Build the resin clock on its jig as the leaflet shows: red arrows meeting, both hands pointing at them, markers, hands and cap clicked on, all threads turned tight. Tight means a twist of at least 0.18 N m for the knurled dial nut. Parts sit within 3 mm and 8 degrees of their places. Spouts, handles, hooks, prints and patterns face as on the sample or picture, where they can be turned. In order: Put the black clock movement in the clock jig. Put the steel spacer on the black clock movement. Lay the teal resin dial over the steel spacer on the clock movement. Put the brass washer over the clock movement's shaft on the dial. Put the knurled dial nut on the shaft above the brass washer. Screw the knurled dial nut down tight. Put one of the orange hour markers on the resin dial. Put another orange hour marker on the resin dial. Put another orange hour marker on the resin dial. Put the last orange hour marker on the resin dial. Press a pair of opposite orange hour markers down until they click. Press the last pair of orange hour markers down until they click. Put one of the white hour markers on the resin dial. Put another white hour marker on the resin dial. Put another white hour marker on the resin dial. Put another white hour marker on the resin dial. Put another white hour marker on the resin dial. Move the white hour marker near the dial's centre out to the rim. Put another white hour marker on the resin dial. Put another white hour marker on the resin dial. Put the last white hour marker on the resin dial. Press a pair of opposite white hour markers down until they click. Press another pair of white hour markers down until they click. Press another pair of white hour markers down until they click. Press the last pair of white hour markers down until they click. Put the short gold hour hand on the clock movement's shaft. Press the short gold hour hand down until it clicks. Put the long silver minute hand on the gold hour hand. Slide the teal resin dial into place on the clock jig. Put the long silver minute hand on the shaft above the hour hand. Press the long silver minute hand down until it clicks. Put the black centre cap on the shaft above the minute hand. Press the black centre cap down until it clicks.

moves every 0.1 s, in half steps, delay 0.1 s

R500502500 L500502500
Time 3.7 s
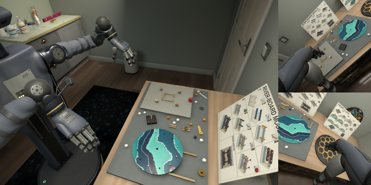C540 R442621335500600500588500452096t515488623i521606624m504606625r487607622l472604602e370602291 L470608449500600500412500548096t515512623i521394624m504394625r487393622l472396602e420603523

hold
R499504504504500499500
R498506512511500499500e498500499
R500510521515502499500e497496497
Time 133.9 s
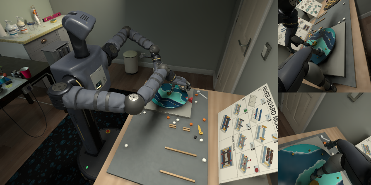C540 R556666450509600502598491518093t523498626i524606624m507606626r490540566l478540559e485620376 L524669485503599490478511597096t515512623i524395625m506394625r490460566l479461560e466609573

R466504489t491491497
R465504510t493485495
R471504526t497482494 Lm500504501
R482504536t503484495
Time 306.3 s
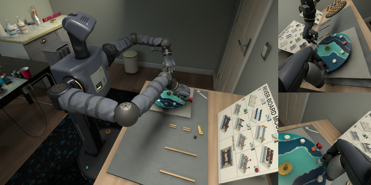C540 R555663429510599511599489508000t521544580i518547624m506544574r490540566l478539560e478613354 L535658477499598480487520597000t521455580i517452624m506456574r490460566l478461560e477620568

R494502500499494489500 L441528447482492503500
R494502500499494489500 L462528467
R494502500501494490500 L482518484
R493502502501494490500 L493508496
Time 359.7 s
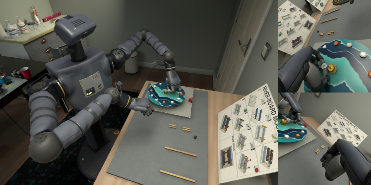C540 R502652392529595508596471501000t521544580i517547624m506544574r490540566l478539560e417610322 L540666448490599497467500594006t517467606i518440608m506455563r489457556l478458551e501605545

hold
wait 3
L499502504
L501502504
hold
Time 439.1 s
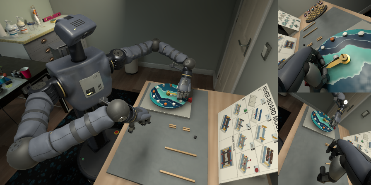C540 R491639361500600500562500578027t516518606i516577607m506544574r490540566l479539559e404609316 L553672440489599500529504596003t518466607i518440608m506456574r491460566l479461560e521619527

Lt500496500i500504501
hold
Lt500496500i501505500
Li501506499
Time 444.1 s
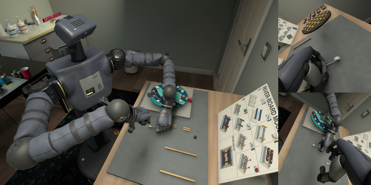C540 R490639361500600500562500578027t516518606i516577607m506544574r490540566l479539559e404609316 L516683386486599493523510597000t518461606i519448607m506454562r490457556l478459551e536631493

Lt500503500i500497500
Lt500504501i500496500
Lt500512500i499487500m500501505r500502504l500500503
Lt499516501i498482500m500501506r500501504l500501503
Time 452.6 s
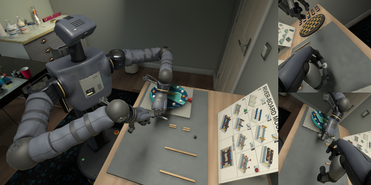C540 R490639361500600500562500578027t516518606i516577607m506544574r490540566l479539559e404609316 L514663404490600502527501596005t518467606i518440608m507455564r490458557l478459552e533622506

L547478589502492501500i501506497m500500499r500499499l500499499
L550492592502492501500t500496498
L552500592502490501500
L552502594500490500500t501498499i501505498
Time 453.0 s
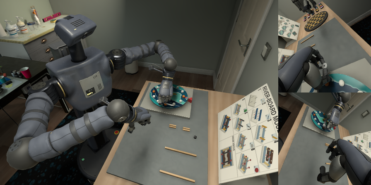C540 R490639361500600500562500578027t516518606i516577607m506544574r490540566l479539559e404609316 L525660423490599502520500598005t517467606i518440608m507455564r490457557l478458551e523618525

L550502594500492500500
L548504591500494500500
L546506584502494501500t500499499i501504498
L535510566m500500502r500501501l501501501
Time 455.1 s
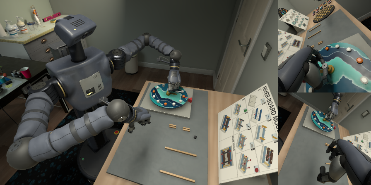C540 R490639361500600500562500578027t516518606i516577607m506544574r490540566l479539559e404609316 L539663447492600495511506599005t518468606i518439608m507456566r490458560l479459554e506613542

L497508501
hold
hold
hold
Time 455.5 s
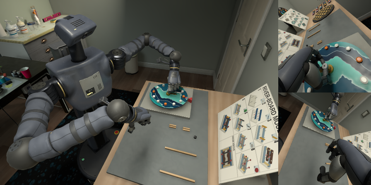C540 R490639361500600500562500578027t516518606i516577607m506544574r490540566l479539559e404609316 L539664447492600495511506599006t517468607i518440608m507456567r490458560l479459554e506613542

L497502501
L497504501
L497506501
L499506502
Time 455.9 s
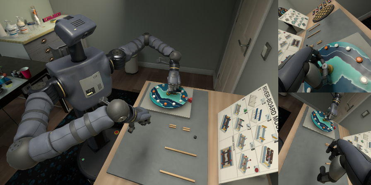C540 R490639361500600500562500578027t516518606i516577607m506544574r490540566l479539559e404609316 L539665447492600495511506599006t517468607i518440608m507456567r490458560l479459554e506613542

hold
L497502501
hold
hold
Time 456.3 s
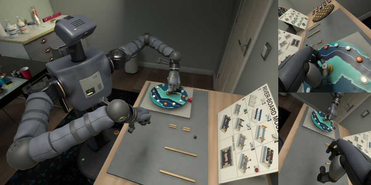C540 R490639361500600500562500578027t516518606i516577607m506544574r490540566l479539559e404609316 L539665447492600495511506599006t517469607i518440608m507456567r490458560l479459554e506613542

L499502502509494499500t500498499
L499502502515490499500
L497504501511492499500
L497504501
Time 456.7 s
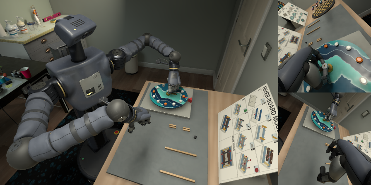C540 R490639361500600500562500578027t516518606i516577607m506544574r490540566l479539559e404609316 L539665447492600501506499600006t517468607i518440608m507456567r490458560l479459554e507613541

L497506501
L497506501
hold
hold
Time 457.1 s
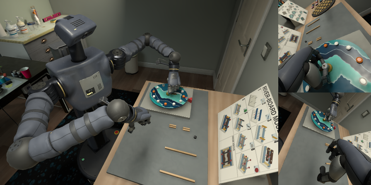C540 R490639361500600500562500578027t516518606i516577607m506544574r490540566l479539559e404609316 L539666448492600501506499600006t517468607i518440608m507456567r490458560l479459554e507613541

Lt500499499i500502499
Li500501500
Lt500501500i500499500
Lt500503500i500498500
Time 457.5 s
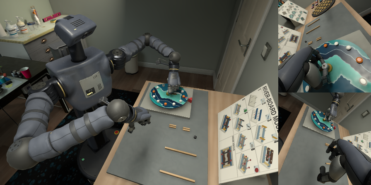C540 R490639361500600500562500578027t516518606i516577607m506544574r490540566l479539559e404609316 L539666448492600501506499600006t517468607i518439608m507456567r490458560l479459554e507613541

Lt500504501i500497500
Lt500503500
Lt500501500i500498500m500500502r500501502l500501501
Lt500499500m500500504r500502503l500501503
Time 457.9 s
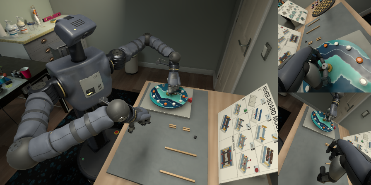C540 R490639361500600500562500578027t516518606i516577607m506544574r490540566l479539559e404609316 L539666447492600501506499600011t517472607i518436608m507456568r490458560l479460554e507613541

L497500501t500499500m500500505r500502503l500502503
L497490503495500503500m500500504r500501503
L495480503489500507500t500495500i500504500m500500503r500500504l500500503
L497484503i500505500
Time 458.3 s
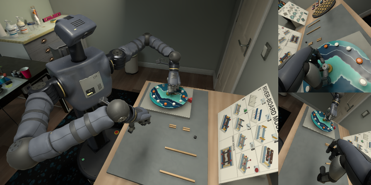C540 R490639361500600500562500578027t516518606i516577607m506544574r490540566l479539559e404609316 L539664447490599498506503600009t517471607i518436608m507456573r491460564l479461558e506613542

L497494503i500505500
Lt500497500i500505500
L499500502
Li500503500
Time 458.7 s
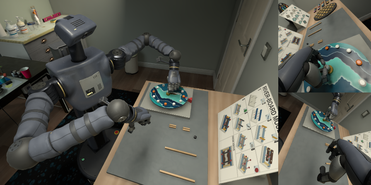C540 R490639361500600500562500578027t516518606i516577607m506544574r490540566l479539559e404609316 L539663448489599497506504600001t517465607i518443608m507456574r490460566l479461560e506613542

Lt500498499
Lt500498499
Lt500501499
Lt501499499i501503498r500500499l500500499
Lt500498500i500500499l501500500
Lt500499500i500502499
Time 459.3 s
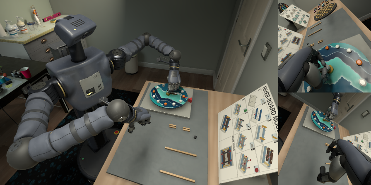C540 R490639361500600500562500578027t516518606i516577607m506544574r490540566l479539559e404609316 L539663448489599497506504600000t518464606i519445607m507456574r490460566l478461559e506613542

Lt500497499i500503499m500500498r500500498l500500499
L497502501498498499500t501495497i501505497m500500497r500500497l500500497
L497504501t500499501i500498501m500500501r500500501l500500501
L497506501
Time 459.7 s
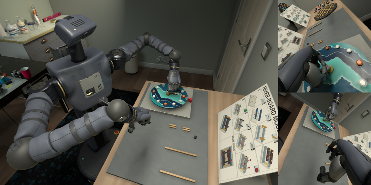C540 R490639361500600500562500578027t516518606i516577607m506544574r490540566l479539559e404609316 L539663448489599496505505600000t518460605i519447606m507457572r491460564l479461558e505613542

L497508501l500500502
L497510501
L497516501
L497522501
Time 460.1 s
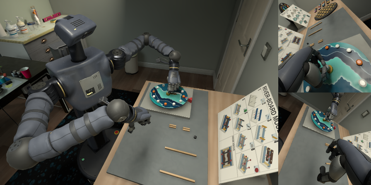C540 R490639361500600500562500578027t516518606i516577607m506544574r490540566l479539559e404609316 L539664447490599495505505600000t518461605i519444607m507456574r491460566l479461560e505612542

L497528501t499501501
L497534501t500502502
L497534501502500501500t500499501i500502500m500500499r500500499l500500499
L497532503t501498501i500502500m500500497r500500497l500500497
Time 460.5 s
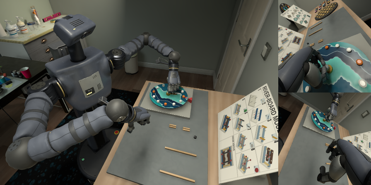C540 R490639361500600500562500578027t516518606i516577607m506544574r490540566l479539559e404609316 L539665447490599495505506600000t518462603i519444606m507456574r491460566l479461560e505612542

hold
Li500502501m500500497r500500497l501500497
L499528502m500500497r500500497
L499516502t501497502i500503501m500500497l500499498
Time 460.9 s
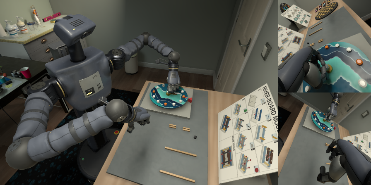C540 R490639361500600500562500578027t516518606i516577607m506544574r490540566l479539559e404609316 L539665447491599495504506600000t517461602i519445605m507456570r491460562l479461556e505612542

L497506501t501497501l500500498
L497500501t501499502i500500501m499500500l501500500
L497496501t500503502i499496501m500500502r500500502l500501502
L497494501t500505503i499494502m500500502r499500504l500500504
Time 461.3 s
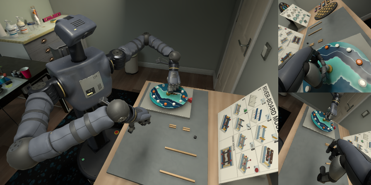C540 R491639361500600500562500578027t516518606i516577607m506544574r490540566l479539559e404609316 L539664447490599496505505600000t518461604i519445606m506456569r491460561l479461555e505612542

L497492501t500506502m500500502
L497488501t500504501m500500502r500500503l500500503
L500484500t500504500i500496500m500500502
L504486487t500506501i499494500m500500502r500500501
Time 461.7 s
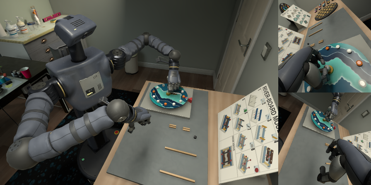C540 R490639361500600500562500578027t516518606i516577607m506544574r490540566l479539559e404609316 L539662447490599496505505600005t518467606i518439608m507456572r490460566l479461559e505612542

L511492466m500500502
L521502435500498500500t499503500
L529512409502496501500t500501499
L534520395
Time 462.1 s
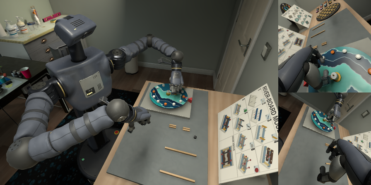C540 R490639361500600500562500578027t516518606i516577607m506544574r490540566l479539559e404609316 L543661435489599496504504600012t517472607i517434608m507456574r490460566l479461560e516616533

L534522393503496499500
L534522395e571526397
L534522395501496498500e562520392
L534522395501496498500e553520387
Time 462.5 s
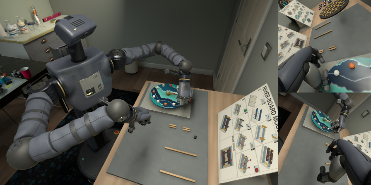C540 R490639361500600500562500578027t516518606i516577607m506544574r490540566l479539559e404609316 L551666412489599498501502600012t518472606i517434608m507456574r490460566l479461560e530621513

L534522393501496498500e547516381
R497502501 L534522393501496498500
L536522396501496498500
L533526397501496498500
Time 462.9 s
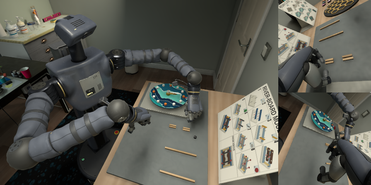C540 R490639361500600500562500578027t516518606i516577607m506544574r490540566l479539559e404609316 L558670389489599499499501600012t518472606i517434608m507456574r490460566l479461560e538624490

L531530403501496498500
L523530428
L514528456
L507518483
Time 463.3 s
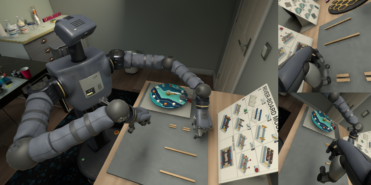C540 R490639361500600500562500578027t516518606i516577607m506544574r490540566l479539559e404609316 L564676373489599499497500600012t518472606i517434608m507456574r490460566l479461560e539627472

hold
L499500502
hold
L497502501
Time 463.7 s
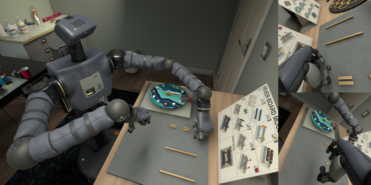C540 R490639361500600500562500578027t516518606i516577607m506544574r490540566l479539559e404609316 L564677372490599499497501600012t518472606i517434608m507456574r490460566l479461560e539628471

L497510501
L496522501
L496526501502502501500
L496526501
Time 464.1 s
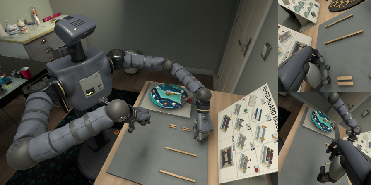C540 R490639361500600500562500578027t516518606i516577607m506544574r490540566l479539559e404609316 L564680372490599499497501600012t518472606i517434608m507456574r490460566l479461560e538629471

L496520501
L497514501
Le499498485
L497504503
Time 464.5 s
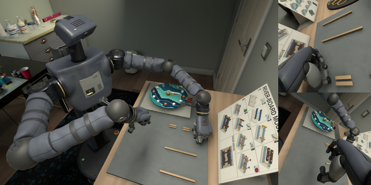C540 R490639361500600500562500578027t516518606i516577607m506544574r490540566l479539559e404609316 L564684371489599500498500600012t518472606i517434607m507456574r490460566l479461560e538630470

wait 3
L497506503
Lt500501501i500499501
hold
hold
Lt500496500i500504500
Li500505500
Lt500496500
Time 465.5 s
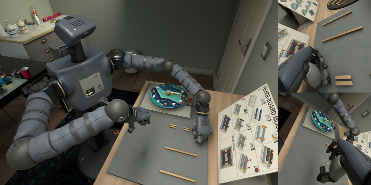C540 R490639361500600500562500578027t516518606i516577607m506544574r490540566l479539559e404609316 L564683372489599500498500600011t518471606i517435608m507456574r490460566l479461560e538630470

Lt500497500i501505500
Li501505500
Lt500499500i500502500
Lt500499499i500502499
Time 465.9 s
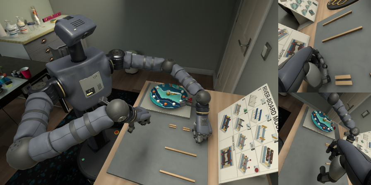C540 R490639361500600500562500578027t516518606i516577607m506544574r490540566l479539559e404609316 L564683372490599500498500600006t518469606i518440608m507456574r490460566l479461560e538630470

Lt500496498i500504498m500500497r500500497l500500498
Lt501494498i501505498l501500497
Lm500500497r500500497
Li501505499m500500497r500500497l501499497
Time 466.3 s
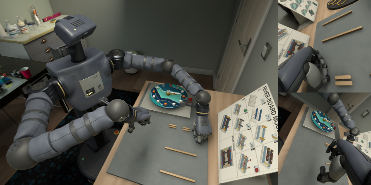C540 R490639361500600500562500578027t516518606i516577607m506544574r490540566l479539559e404609316 L564684371489599500498500600003t518467605i518441607m507456572r490460564l479461558e538630470

Lm500500497r500500497
Lt500495498i501506498m500500497r500500497l500500498
Lm500500497r500500497l500500498
hold
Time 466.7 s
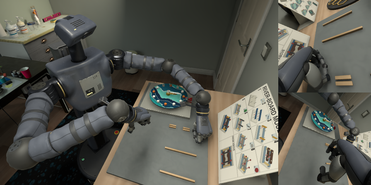C540 R490639361500600500562500578027t516518606i516577607m506544574r490540566l479539559e404609316 L564684371489599500498500600002t518466605i519442607m507456568r490460560l479460555e538630470

Lm500500497r500499498l500499498
hold
hold
L497502503m500499498r500499499l500499499
L497498503
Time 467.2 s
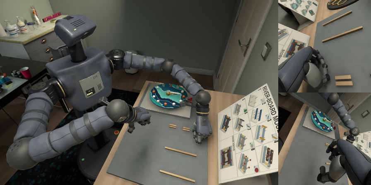C540 R490639361500600500562500578027t516518606i516577607m506544574r490540566l479539559e404609316 L564684372489599500498500600002t518466605i519441607m507456564r490459558l478459552e538630470

L497494503
L497490501t500496499r499499499l500499499
L497482503t500499500i501504499
L494470506i500503499m500500502r500499500l501500501
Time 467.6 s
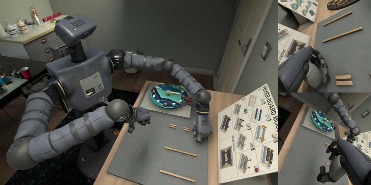C540 R490639361500600500562500578027t516518606i516577607m506544574r490540566l479539559e404609316 L564682372489599500498500600003t518466606i519442608m507455563r490458556l478458551e538629470

L490460526m500500503r500500502l501501502
L480454555
L472460579r500500502
L467470595i501504498m500501501l500501501
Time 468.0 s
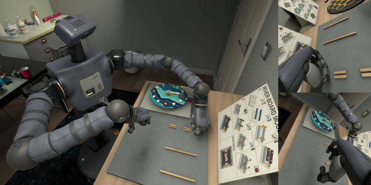C540 R490639361500600500562500578027t516518606i516577607m506544574r490540566l479539559e404609316 L560673382490599500498500600003t518467606i518442608m507455566r490458558l479459553e539625482

L466480598500500500500t500497499e489484587
L466484600t500496498i501505497m500500499r500500499l500500499
L466484600m500499498r500499498
L464484600t500495497i501506497l500499498
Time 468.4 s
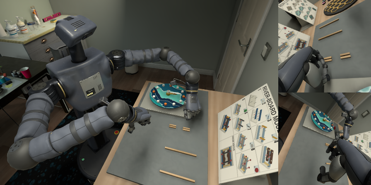C540 R490639361500600500562500578027t516518606i516577607m506544574r490540566l479539559e404610316 L554668402490600499498500600003t518467606i518442607m507456565r490458558l478459553e534622504

L466486600t500494497m500499498r500499498
L466486600
L466486600t500495498
L466484600
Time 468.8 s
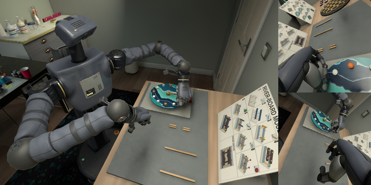C540 R490639361500600500562500578027t516518606i516577607m506544574r490540566l479539559e404610316 L547665423490600499498500600003t517466606i518442608m507455563r490457556l478458551e524619524

L466484598
L467486596
L471488583
L478492560
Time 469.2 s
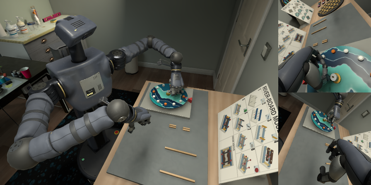C540 R490639361500600500562500578027t516518606i516577607m506544574r490540566l479539559e404610316 L541662441490600499498500600003t517466606i518442608m507455563r490457556l478458551e513616536

L486496536
Lt501497499i501505498
L499502504t500499500i500503499m500501501
Lm500501502r500501501l501500501
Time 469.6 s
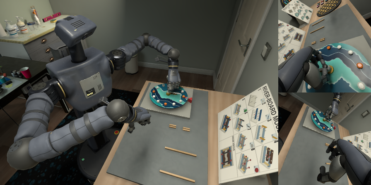C540 R490639361500600500562500578027t516518606i516577607m506544574r490540566l479539559e404610316 L539661447490599500498500600003t518466606i518442608m507455563r490457556l478458551e505614542

Lm500501503r500501502l501501502
L499504502499500502500t500498499i501503498
L502508501499500504500
L502508501499500504500
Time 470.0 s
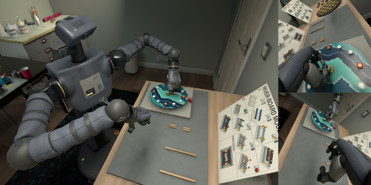C540 R490639361500600500562500578027t516518606i516577607m506544574r490540566l479539559e404610316 L539662448489599499498500600003t518467607i518442608m507456566r490458558l479459553e505614542

hold
L497502501
L497502501
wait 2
L497506501
L497510501
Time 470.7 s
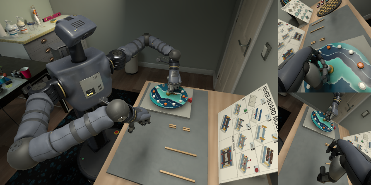C540 R490639361500600500562500578027t516518606i516577607m506544574r490540566l479539559e404610316 L539662447487599499498501600003t518467607i519442608m507456566r490458558l479459553e506614542

L497510501
L497508501
hold
hold
